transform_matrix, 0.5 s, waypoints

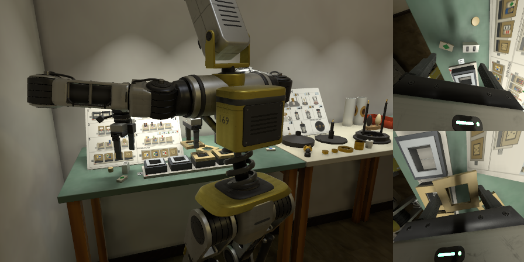R 344 -25 87, 0 0 -100, 99 -11 0, 85. L 340 270 102, 0 0 -100, 77 -64 -1, 100. Base. Camera -609 461 429, 85 -45 -26, -48 -88 -2
right matrix: 0.109 0.994 -0.002 0.344 0.994 -0.109 -0.003 -0.025 -0.003 -0.002 -1.000 0.087; gripper: 0.085
left matrix: 0.636 0.772 -0.004 0.340 0.772 -0.636 0.004 0.270 0.000 -0.006 -1.000 0.102; gripper: 0.100
base: 0.000 0.000 0.000

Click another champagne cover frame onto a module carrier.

right matrix: 0.212 0.977 0.001 0.295 0.977 -0.211 -0.002 0.061 -0.002 0.001 -1.000 0.077; gripper: 0.074
left matrix: 0.636 0.772 -0.004 0.340 0.772 -0.636 0.003 0.271 0.000 -0.005 -1.000 0.102
